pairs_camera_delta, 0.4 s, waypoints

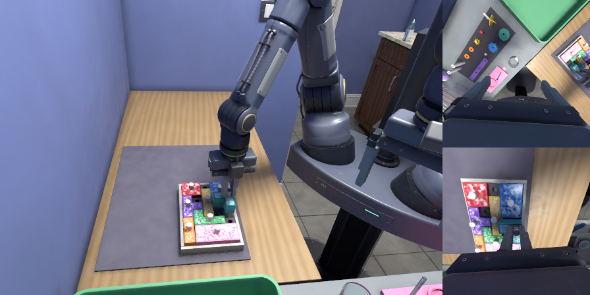R 20 115 801, -7 83 55, 97 -8 25, 13. L 269 74 451, -7 83 56, -71 -43 55, 110. Base. Camera 627, 7 -83 -56

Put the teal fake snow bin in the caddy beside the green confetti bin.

R: position x=+0 y=+7 z=+5 grip=-13 | L: position x=+0 y=+0 z=+0 | base forward=+0 left=+0 turn_left=+0.0
